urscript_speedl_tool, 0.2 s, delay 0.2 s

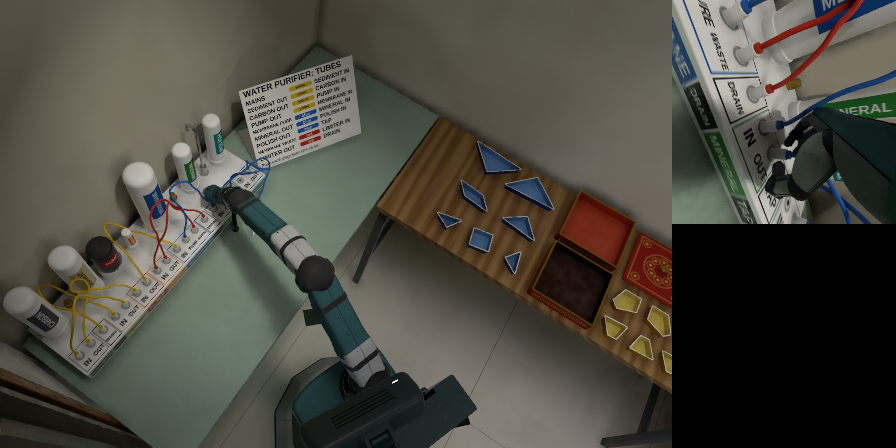R -204 1517 848, 16 88 45, -94 0 33, 16, tips 17 25 107, 17 69 108, 6 43 73. Base. Camera 1580, 10 89 45, 99 -11 0

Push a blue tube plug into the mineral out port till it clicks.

speedl(in_tool([-0.010, 0.003, -0.061, 0.00, 0.00, 0.00]), a=5)
rq_move(211)
set_thumb([0.000, 0.000, 0.000])
set_index([0.000, 0.000, 0.000])
set_middle([0.001, 0.003, 0.005])
set_base([0.000, 0.000, 0.00])
